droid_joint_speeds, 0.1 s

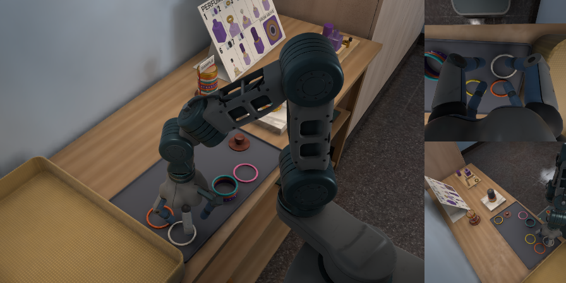R joints 14 -48 0 133 0 48 -10, 445 110 59, 0 -1 -100, 72 70 -1, 61, tips 0 -40 157, 40 0 157, 0 40 157, -40 0 157. Torso joints 513. Base. Camera 56 508 843, 44 -57 -69, -81 -59 -2

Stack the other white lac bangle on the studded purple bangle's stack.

[-0.11, 0.01, 0.24, 0.00, 0.00, -0.23, 0.09, 0.62, 0.000, 0.000, 0.000, 0.000, 0.000, 0.000, 0.000, 0.000, 0.000, 0.000, 0.000, 0.000, 0.000, 0.000, 0.000, 0.00]
